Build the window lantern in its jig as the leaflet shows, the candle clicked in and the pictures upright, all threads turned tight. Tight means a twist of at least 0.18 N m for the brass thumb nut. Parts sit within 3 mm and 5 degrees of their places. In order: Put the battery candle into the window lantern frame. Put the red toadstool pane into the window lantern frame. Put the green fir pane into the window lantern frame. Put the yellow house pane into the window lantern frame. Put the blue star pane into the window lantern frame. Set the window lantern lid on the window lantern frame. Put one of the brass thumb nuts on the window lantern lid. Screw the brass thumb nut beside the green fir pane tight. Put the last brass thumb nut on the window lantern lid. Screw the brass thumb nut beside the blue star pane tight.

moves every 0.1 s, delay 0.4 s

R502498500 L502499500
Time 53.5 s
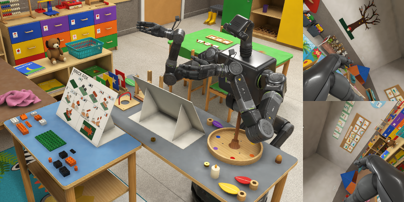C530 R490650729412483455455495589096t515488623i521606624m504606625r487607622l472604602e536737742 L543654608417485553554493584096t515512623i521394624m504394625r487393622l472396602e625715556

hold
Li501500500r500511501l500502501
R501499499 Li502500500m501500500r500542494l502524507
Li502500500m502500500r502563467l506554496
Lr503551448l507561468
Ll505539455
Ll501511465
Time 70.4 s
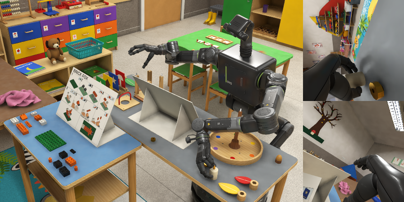C530 R483685685427564477439423481096t515488623i521606624m504606625r487607622l472604602e540715768 L573759536559568456558501581041t515481624i524425626m506424626r490458556l478459551e627697551

Lr500499504l500500502
hold
Ll501500502
Lr500500502
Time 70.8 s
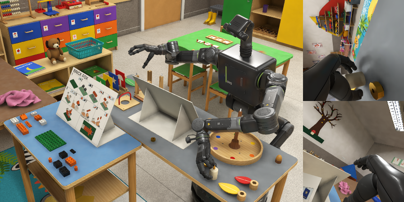C530 R483685685427564477439423481096t515488623i521606624m504606625r487607622l472604602e540715768 L573759536559568456558501581050t514486624i524421626m506420626r490460561l478461556e628697551

Ll500500502
Lr500501501
L500496501l500500501
L499493502
L497487503
L496482504
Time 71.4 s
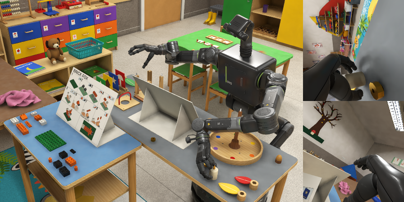C530 R483685685427564477439423481096t515488623i521606624m504606625r487607622l472604602e540715768 L573759536559568456558501581051t514486624i524421626m507420626r490459566l479461559e628697551

L494477505501500501500
L493474506502500503500e498485501
L495473504506500508500
L499474501511501514500t501501500i499499500m500499500
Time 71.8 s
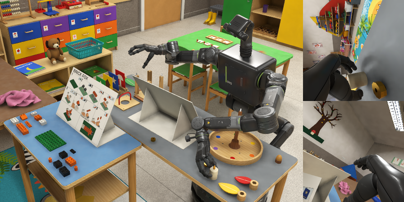C530 R483685685427564477439423481096t515488623i521606624m504606625r487607622l472604602e540715768 L572756537559568456558502581051t514486624i524421626m507420626r490460566l478461559e627695551

L506479497515502520500
L510483494518502524500i500498500
L514489491519501524500t500501500i500499500
L516494489518501523500
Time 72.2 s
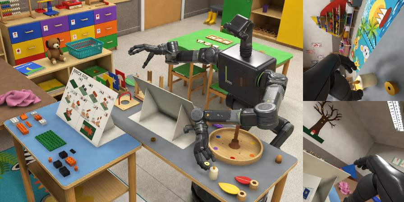C530 R483685686427564477439423481096t515488623i521606624m504606625r487607622l472604602e540715769 L569745539553575461558501581051t515486624i524421626m506420626r490460566l478461559e631689549

L514497491513501517500
L510499494508501511500e531501499
L504499497504501505500
L502499499502500502500
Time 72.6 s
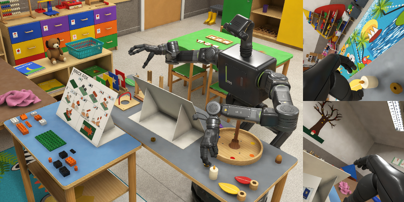C530 R483685685427564477439423481096t515488623i521606624m504606625r487607622l472604602e540715768 L572740538524595482560500580053t515487624i524419626m507419626r490460566l478461559e655690543

hold
hold
hold
hold
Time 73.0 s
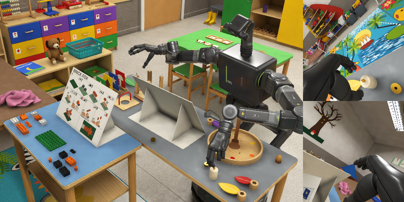C530 R483685685427564477439423481096t515488623i521606624m504606625r487607622l472604602e540715768 L574740535510599493562500579053t515487624i524419626m507419626r490460566l478461559e663690543

hold
L501499501
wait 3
L501505500
L501512500t500499500i500501500
L500519500
L500522500t500497500i500503500m500503500
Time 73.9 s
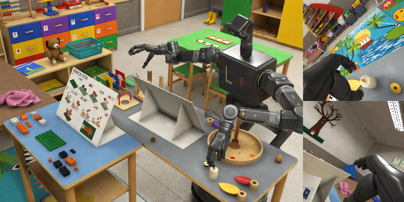C530 R483685685427564477439423481096t515488623i521606624m504606625r487607622l472604602e540715768 L574740536510599493561500579053t515487624i524419626m507419626r490460566l478461559e663690543

L500523501t500496499i500502499m500503499
L501521501t500488498i500505499m500506498r500500498l501500498
L501515501t500498500i500501500m500502500r499500500l501500500
L501509500t500502501m500500501r500500501
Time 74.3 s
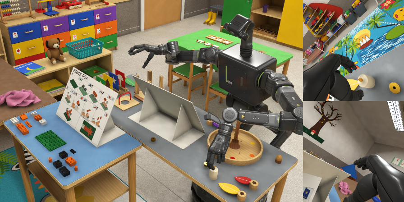C530 R483685685427564477439423481096t515488623i521606624m504606625r487607622l472604602e540715768 L574746535510599493561500579052t515487625i524420626m507419626r490460566l478461559e663693543

Lr500500501l500500501
Lm500499500
hold
hold
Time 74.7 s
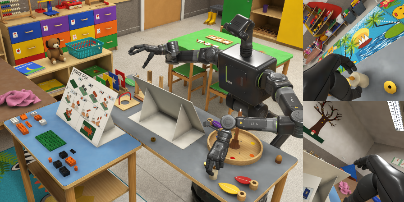C530 R483685685427564477439423481096t515488623i521606624m504606625r487607622l472604602e540715768 L574754536510599493561500579041t515480624i524423625m507424625r490460565l479461559e662696543

L501499500t500493500i500506500m500506500
L501500500t500488500i500511500m500512500
Lt500493499i500503500m500503500
Lt501478494i499510498m499509497r500499498l500500498
Lt504462484i498518494m499517492r500500497
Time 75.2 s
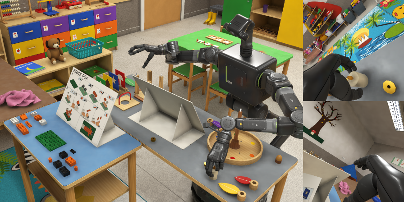C530 R483685685427564477439423481096t515488623i521606624m504606625r487607622l472604602e540715768 L574755536510599493561500579044t515482625i524424625m507424625r490460566l479461559e662696543

Lt506454476i497526491m499524489r500500497l501500497
Lt506455477r500500497
Lt506455477i497527491m499525489r500500497l501499498
Lt506456478r500500497l500500498
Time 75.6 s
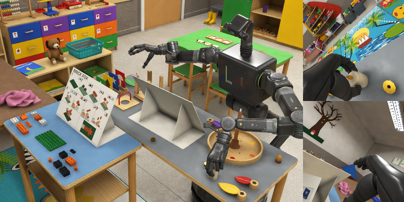C530 R483685685427564477439423481096t515488623i521606624m504606625r487607622l472604602e540715768 L574755536510599493561500579030t515474624i524429625m506429625r490460564l479461558e662696543

L500498500t505459481i497524492m499523491r500500497l500500498
L500492500t504463484i497521494m500519493l500500498
L501484503t504467487i497518495m500517494r500499497l500499498e500491499
L501474514t503470488i497517495m500515494l500499498
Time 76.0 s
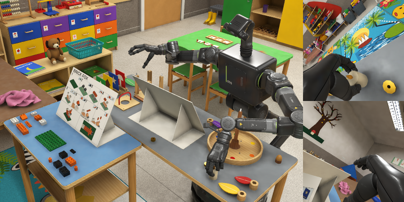C530 R483685685427564477439423481096t515488623i521606624m504606625r487607622l472604602e540715768 L574755536510599493561500579029t515473624i525429625m506430625r490460561l479460555e662696543

L501468526500501500500t503473490i498516495l500499498
L501464536t502474491i498515496m500514495r499499499
L502463540500501500500l500499499
L502465543t503471490i498516496m500514495r500499499
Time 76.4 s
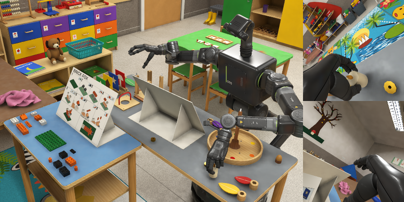C530 R483685685427564477439423481096t515488623i521606624m504606625r487607622l472604602e540715768 L574750538510599493561500579029t515474624i524429625m506430625r490459558l479460553e662693543

L501467545500501499500t503469489m500515495r500499499e480484501
L501469546t504465486i498518494m500517493e474482503
L502470547500501500500i498519494r500499499e472481505
L502472548500502500500e471480506
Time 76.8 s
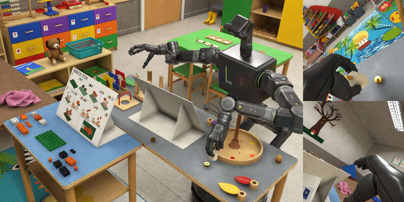C530 R483685685427564477439423481096t515488623i521606624m504606625r487607622l472604602e540715768 L575735554509599493562500578030t515475624i524430625m506430625r490458557l478458551e658689543

L502473550t504464485e468470510
L502474550e468456516
L502474550501501499500e472448522
L501473549e476444527
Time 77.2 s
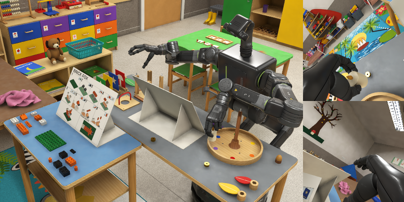C530 R483685685427564477439423481096t515488623i521606624m504606625r487607622l472604602e540715768 L575722574509599492564501577029t515475624i524430625m506430625r490457556l478458551e647681545

L502474548500501500500e480442533
L502477543500501500500t504465486e485448535
L502480536t504466487i497518495m499516494e489462530
L502486525501501500500e491479521
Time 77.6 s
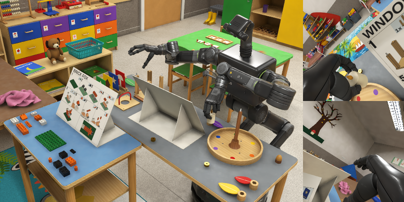C530 R483685685427564477439423481096t515488623i521606624m504606625r487607622l472604602e540715768 L576712595509599492565500576029t515475624i525430625m506430625r490457556l478458551e635660554

L502491515t504467488i497517495
L501495506
Lt504469488m500515494
hold
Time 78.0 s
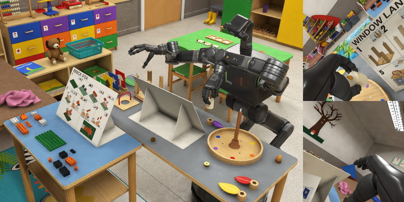C530 R483686686427564477439423481096t515488623i521606624m504606625r487607622l472604602e540715768 L576704610509599491566500575029t515475624i524430625m506430625r490457556l478458551e630643566

hold
Lt504466487i498518494m500516494 B500498500
Lt504465486i498519494m500517494 B500494499
B501487498
B501479497
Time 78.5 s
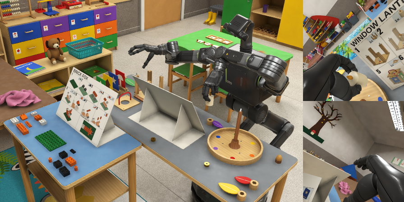C530 R483685685427564477439423481096t515488623i521606624m504606625r487607622l472604602e540715768 L576703612509599492566500575030t515475624i523430625m506430625r490457556l478458551e629643567

B501471496
B501465495
B502458495
B502453494
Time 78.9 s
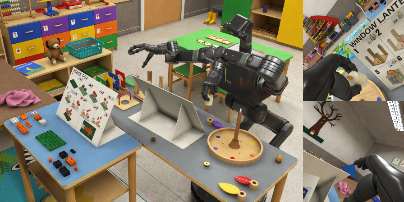C530 R481685688426564478439423481096t515488623i521606624m504606625r487607622l472604602e537715773 L574703614509599492566500575029t515475624i524430625m506430625r490457556l478458551e625643572

Lt503466487m499516494 B502449493
L501499501 B501444492
B502440492
B502438492
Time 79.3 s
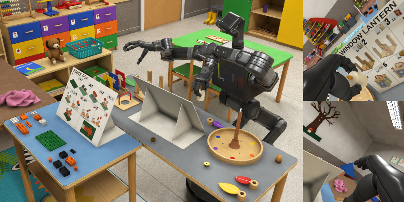C530 R472685704426564479438423482096t515488623i521606624m504606625r487607622l472604602e528715788 L564703628509599492567500574029t515475624i524430625m506430625r490457556l478458551e614643585

Lt504467488i497517495 B502436492
B502434492
B502433491
B502434491
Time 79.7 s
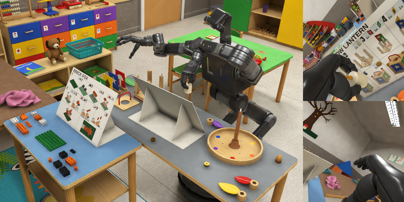C530 R458685727426564480438423484096t515488623i521606624m504606625r487607622l472604602e516715811 L548703650509599492569500572029t515475624i524430625m506430625r490457556l478458551e596643606

B502435491
B502438492
B502441492
B502444493
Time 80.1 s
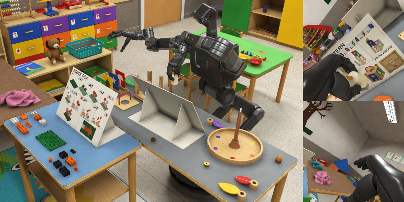C530 R443685755425564482438423485096t515488623i521606624m504606625r487607622l472604602e503715837 L531703675509599491571500570030t515475624i523430625m505430625r490457556l478458551e578643631

B502448493
B502453494
B501459494
Lt503468488m501515494 B501465495
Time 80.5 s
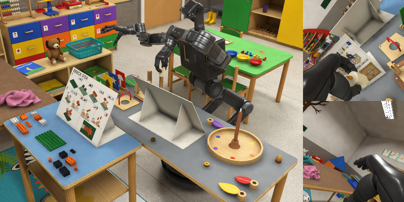C530 R429686781425564484437423487096t515488623i521606624m504606625r487607622l472604602e492715860 L515703699508599491573500569030t515475624i523430625m505430625r490457556l478458551e562643652

B501471496
B501479497
B501486498
B500494499
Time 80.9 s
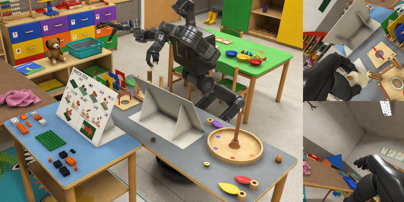C530 R420686800425564485437423488096t515488623i521606624m504606625r487607622l472604602e484715878 L504703717508599491574500567030t515475624i523430625m505430625r490457556l478458551e551643668

hold
hold
hold
hold
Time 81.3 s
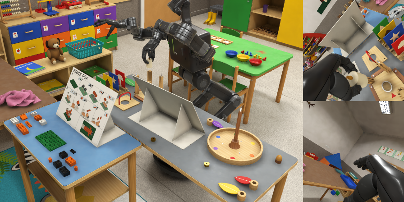C530 R416686808425564486437423488096t515488623i521606624m504606625r487607622l472604602e481715884 L500703725508599491574500567030t515475624i523430625m507430625r490457556l478458551e547643674

L500506503
L500513505
R502498499 L501516505
L501514505500499500500
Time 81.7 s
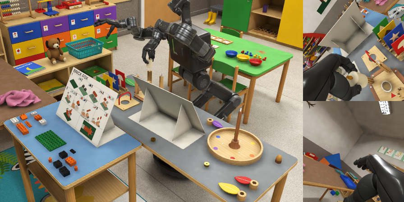C530 R416685808424564486437423488096t515488623i521606624m504606625r487607622l472604602e482715884 L500703724508599491574500567030t515475624i523430625m507430625r490457556l478458551e547643674

L501508503
hold
L501499500
hold
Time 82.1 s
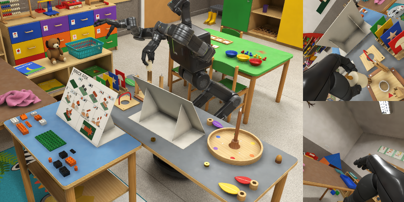C530 R416685808425564486437423488096t515488623i521606624m504606625r487607622l472604602e481715884 L499708726508599491574500567030t515475624i523430625m507430625r490457556l478458551e543644676

hold
L502501499
L502503499501500501500
L502507499
L502511499502500501500
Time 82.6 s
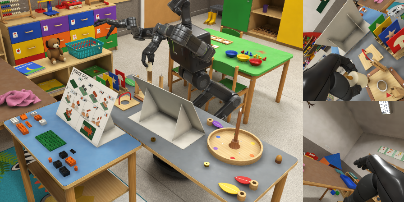C530 R416685808425564486437423488096t515488623i521606624m504606625r487607622l472604602e481715884 L499710727509599491574500568030t515475624i523430625m507430625r490457556l478458551e542645676

L503519499502500501500
L503526498
L502533499501500501500
L501538500e484517502
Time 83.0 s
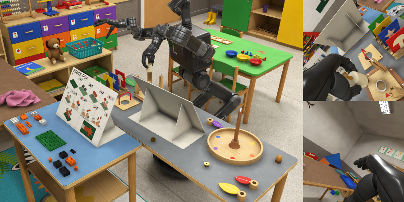C530 R416685808425564486437423488096t515488623i521606624m504606625r487607622l472604602e481715884 L500713727508599492574500568030t515475624i523430625m507430625r490457556l478458551e541646675

L501541500e482519504
L501541500e481522504
L501539500e482523504
L502535499
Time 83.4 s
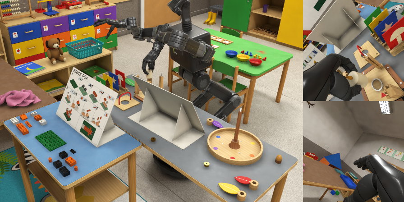C530 R416685808425564486437423488096t515488623i521606624m504606625r487607622l472604602e481715884 L500727727507600494574499568030t515475624i523430625m507430625r490457556l478458551e536653675

L502526499
L501516500
L501507500
hold
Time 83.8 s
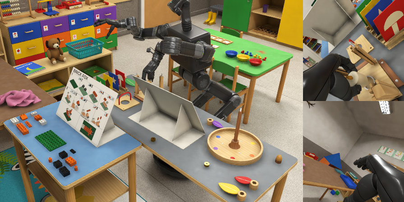C530 R416685808425564486437423488096t515488623i521606624m504606625r487607622l472604602e481715884 L500744727507600494574499568030t515475624i523430625m507430625r490457556l478458551e529662676

hold
hold
hold
hold
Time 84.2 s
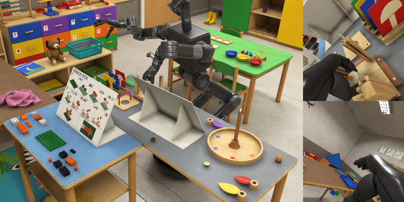C530 R416685808425564486437423488096t515488623i521606624m504606625r487607622l472604602e481715884 L500748727507600494574499568030t515475624i523430625m507430625r490457556l478458551e527666677

L501499499
hold
L501499499
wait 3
L501500500
L501501500499500500500
L501502500
L501504500
L501505500
L501506500
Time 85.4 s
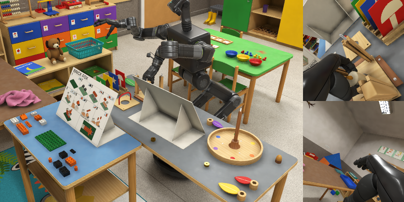C530 R416685808425564486437423488096t515488623i521606624m504606625r487607622l472604602e481715884 L500748726507600494574499568030t515475624i523430625m507430625r490457556l478458551e527666677

L502506500
L502506500
L501506500
L501507499
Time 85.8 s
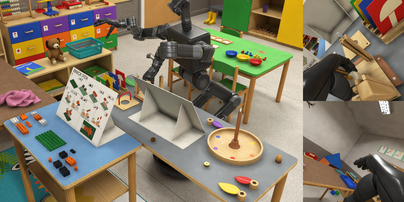C530 R416685808425564486437423488096t515488623i521606624m504606625r487607622l472604602e481715884 L500751726507600493574500568030t515475624i523430625m507430625r490457556l478458551e526668677

L501509499
L501512499500500499500t503464486i499518495m499516494
L502514499t505461483i499519494m499518493
L502515499t506458481i498520494m499519493
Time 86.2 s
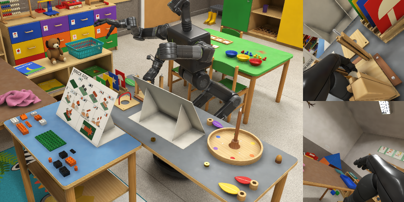C530 R416685808424564486437423488096t515488623i521606624m504606625r487607622l472604602e481715884 L500752727506600493574500568030t515475624i523430625m507430624r490457556l478458551e525669678

L502516499t507457481i497520494e495508503
L502515499t507456479i497521493m499520492
L502513499t508455478i498522493m500521492
L502509498m500521492
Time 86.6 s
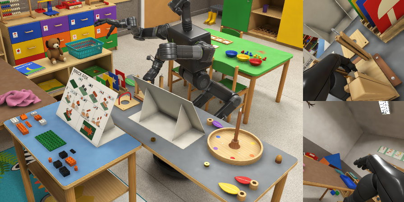C530 R416685808424564486437423488096t515488623i521606624m504606625r487607622l472604602e481715884 L500753727506600492574501568029t513475624i524431625m506431624r490457556l478458551e525670678

L502505498t508456479
L502501499i497521493m499520492
L502498499t507459482i497519494m499519493
L501496499t506462484i497518495m499518494
